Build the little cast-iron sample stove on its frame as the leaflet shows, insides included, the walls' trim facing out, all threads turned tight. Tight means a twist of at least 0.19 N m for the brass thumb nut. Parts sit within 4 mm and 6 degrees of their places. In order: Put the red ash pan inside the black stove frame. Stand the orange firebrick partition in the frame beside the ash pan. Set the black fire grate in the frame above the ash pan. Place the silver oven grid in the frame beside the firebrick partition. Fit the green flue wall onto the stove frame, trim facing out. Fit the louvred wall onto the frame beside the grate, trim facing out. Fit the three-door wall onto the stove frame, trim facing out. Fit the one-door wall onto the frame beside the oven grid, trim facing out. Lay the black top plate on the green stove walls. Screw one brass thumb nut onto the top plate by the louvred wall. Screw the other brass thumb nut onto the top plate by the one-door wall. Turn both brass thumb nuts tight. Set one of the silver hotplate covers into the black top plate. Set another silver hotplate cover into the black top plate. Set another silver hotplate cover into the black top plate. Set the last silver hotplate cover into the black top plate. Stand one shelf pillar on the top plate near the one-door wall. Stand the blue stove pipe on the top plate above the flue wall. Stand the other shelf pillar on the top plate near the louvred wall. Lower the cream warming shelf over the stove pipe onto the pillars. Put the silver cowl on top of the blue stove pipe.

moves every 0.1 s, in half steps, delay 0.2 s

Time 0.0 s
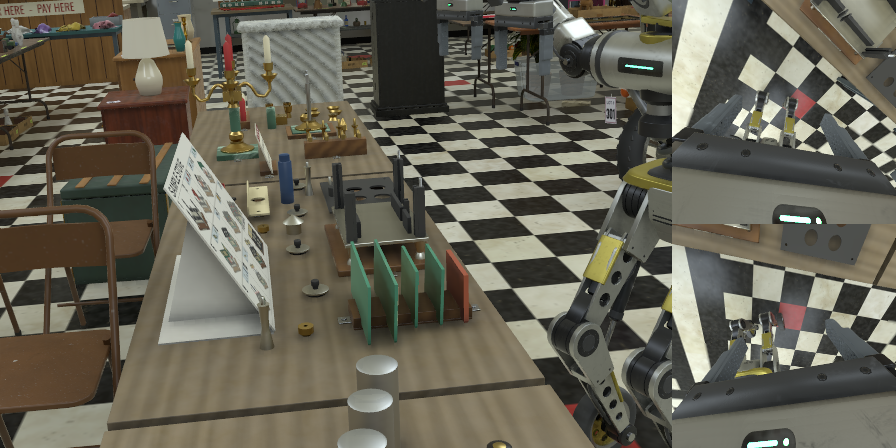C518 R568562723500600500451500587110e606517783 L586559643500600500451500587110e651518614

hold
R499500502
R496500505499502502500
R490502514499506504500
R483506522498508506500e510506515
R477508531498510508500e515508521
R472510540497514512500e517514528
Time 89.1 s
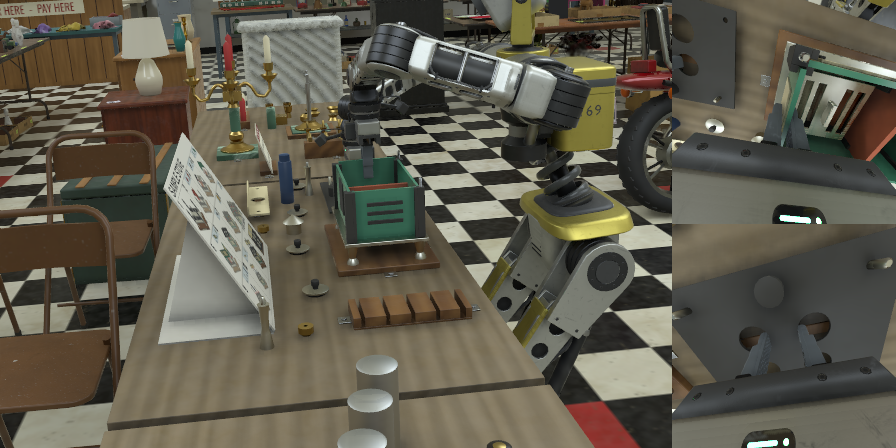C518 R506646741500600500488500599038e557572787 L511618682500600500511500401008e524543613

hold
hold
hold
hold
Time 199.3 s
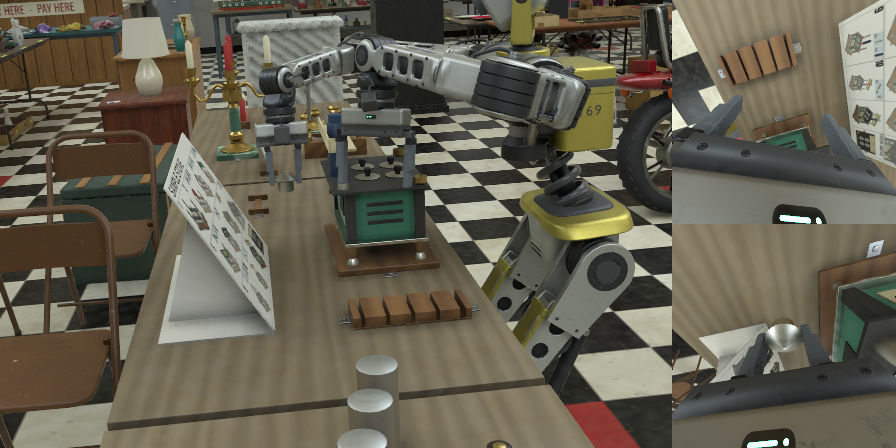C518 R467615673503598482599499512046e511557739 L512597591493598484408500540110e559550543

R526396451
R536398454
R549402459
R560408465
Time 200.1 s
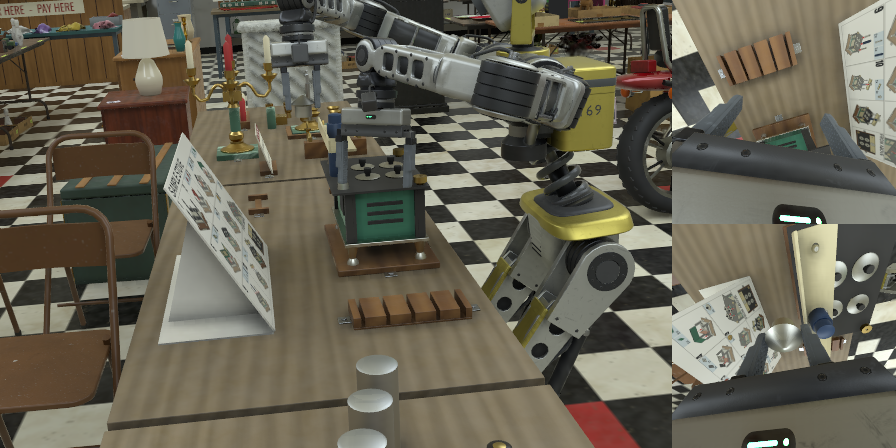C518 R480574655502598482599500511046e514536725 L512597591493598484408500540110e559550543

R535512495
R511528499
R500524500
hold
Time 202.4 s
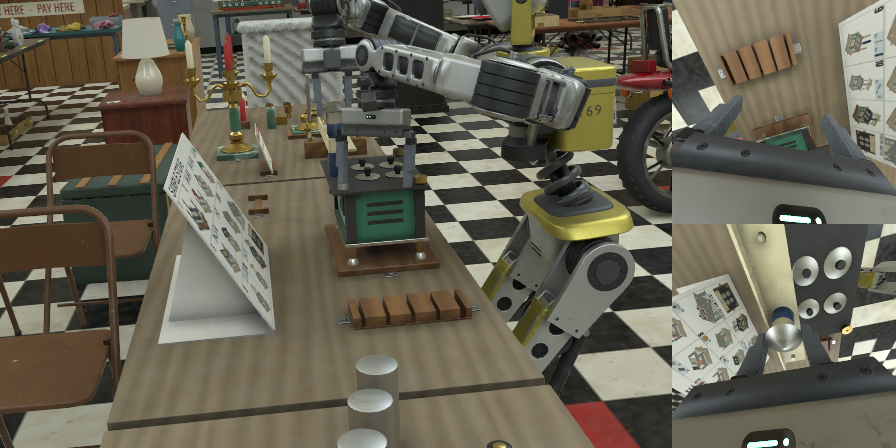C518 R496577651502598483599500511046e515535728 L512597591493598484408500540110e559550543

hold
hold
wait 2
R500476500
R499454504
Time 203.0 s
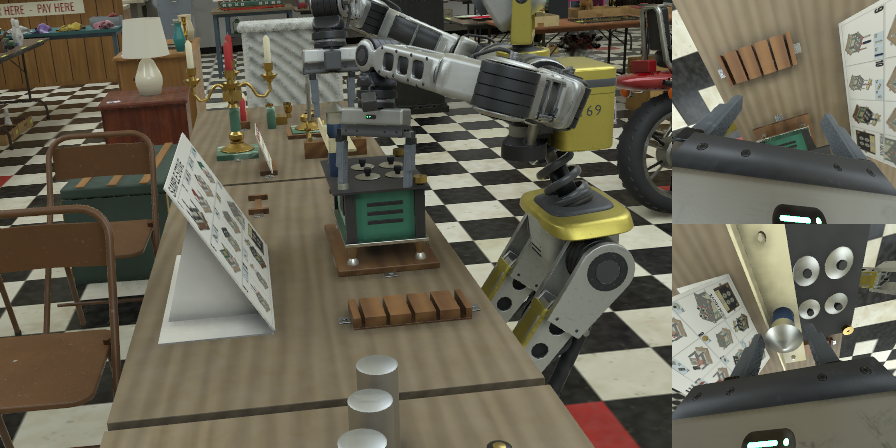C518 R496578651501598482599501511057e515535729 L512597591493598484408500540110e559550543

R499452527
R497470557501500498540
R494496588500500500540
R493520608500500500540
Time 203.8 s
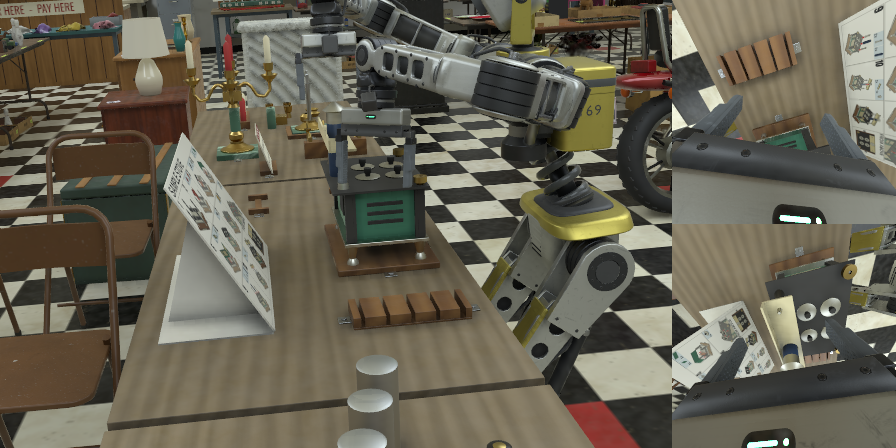C518 R494573675501598483599501511110e521537748 L512597591493598484408500540110e559550543

R494526612e548534573
R495524602
R495518578
R498514553
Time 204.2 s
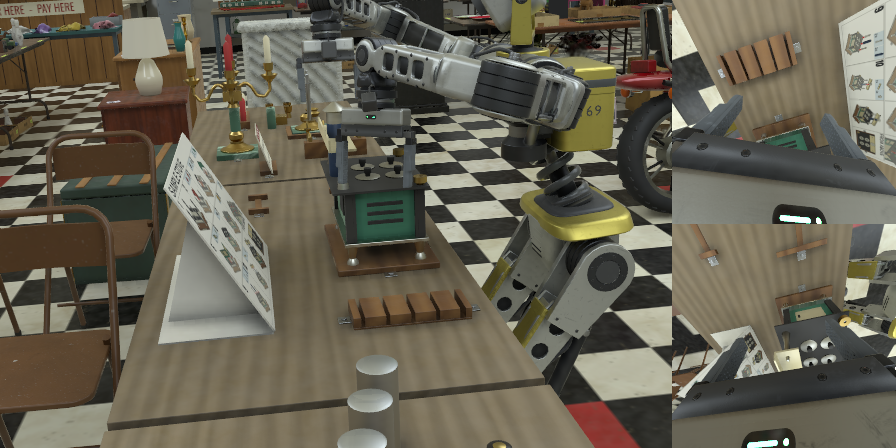C518 R493578700502598482599501511110e531545767 L512597591493598484408500540110e559550543

R499508527
hold
hold
hold
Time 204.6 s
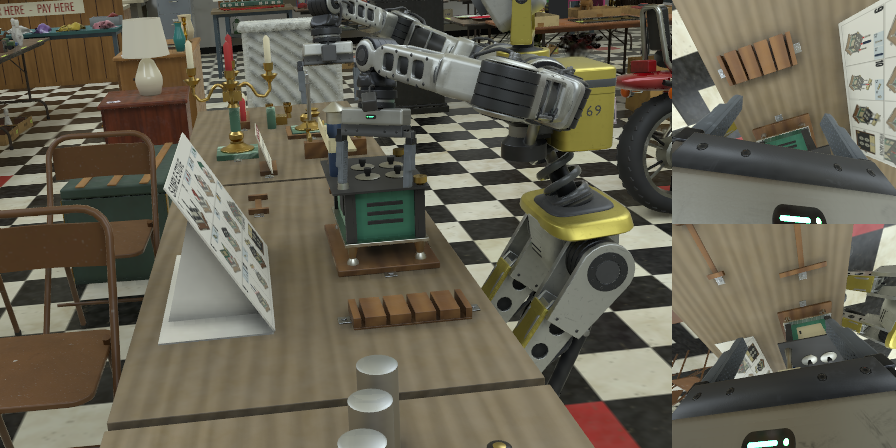C518 R493582713502598483599500512110e537549774 L512597591493598484408500540110e559550543

hold
hold
hold
hold
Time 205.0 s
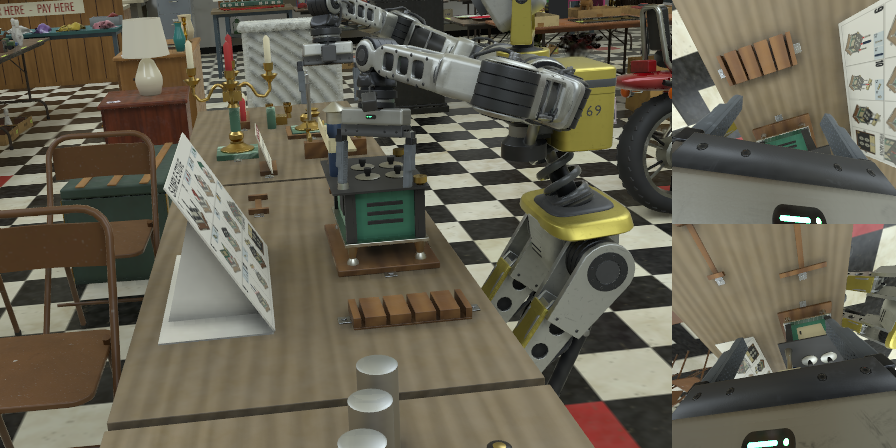C518 R493582713502599483599500511110e537549774 L512597591493598484408500540110e559550543

hold
hold
hold
hold
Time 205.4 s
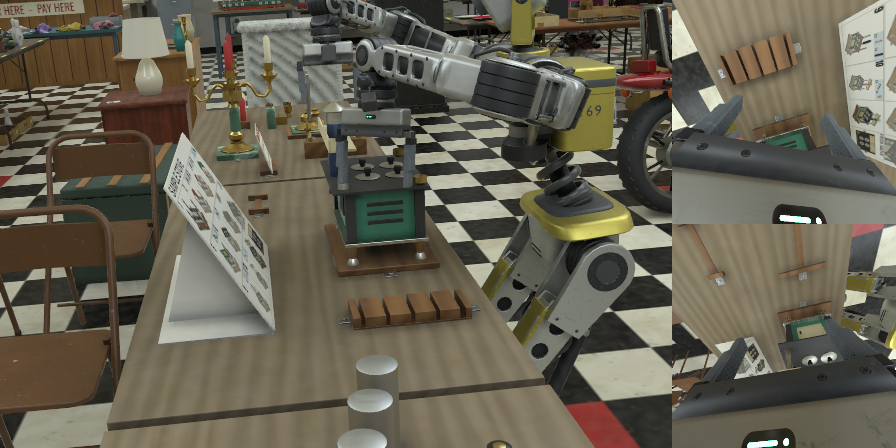C518 R493581713502599483599500511110e537549774 L512597591493598484408500540110e559550543

done
